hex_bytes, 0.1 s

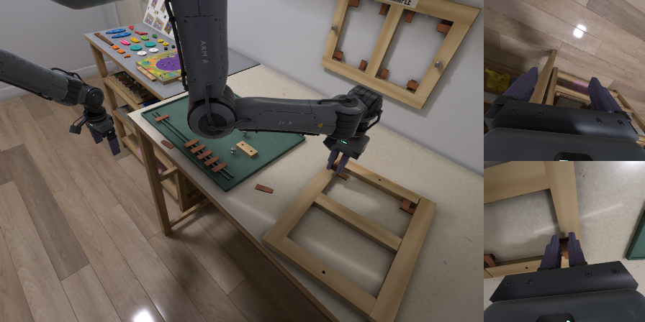R 299 543 554, -1 100 0, -77 -1 63, 18. L -462 701 779, 0 100 0, -82 0 58, 94. Base. Camera 1395, 4 69 72, 100 -6 0

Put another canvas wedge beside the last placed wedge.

7F97BE847800800800D1F800800800800800800000800800800
